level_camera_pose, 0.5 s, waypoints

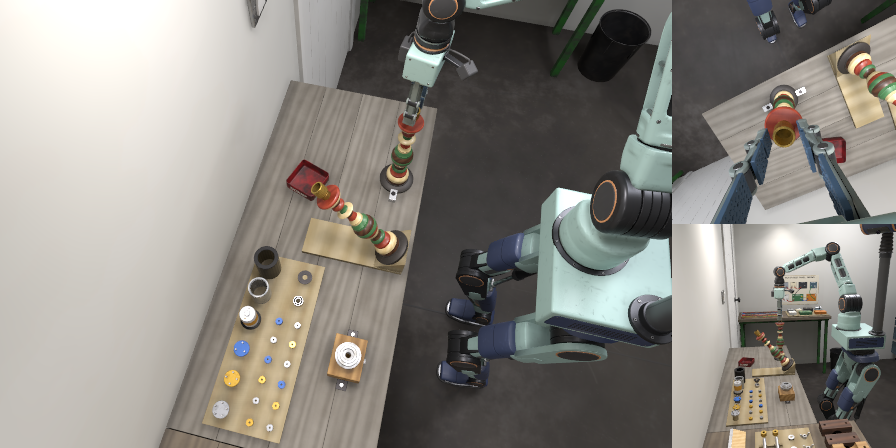R 177 784 639, 0 100 0, -41 0 -91, 38. Base. Camera 1077, 1 91 42, 100 -1 0
R544696410500600500459500409038 B500500500

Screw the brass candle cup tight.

R544696410500600500417500444021
